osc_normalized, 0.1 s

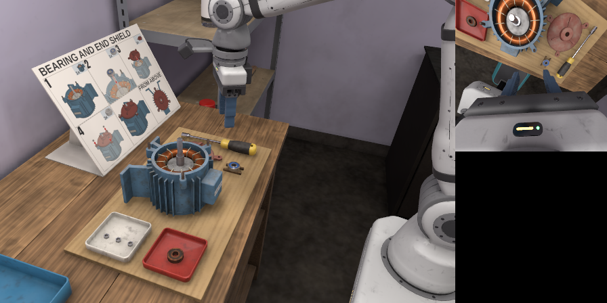R 529 3 216, -1 1 -100, 63 -78 -1, 50. Camera 227 622 602, 35 -74 -57, -89 -46 5

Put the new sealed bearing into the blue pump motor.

[0.012, -0.109, -0.127, 0.012, 0.002, 0.079, 0.09]
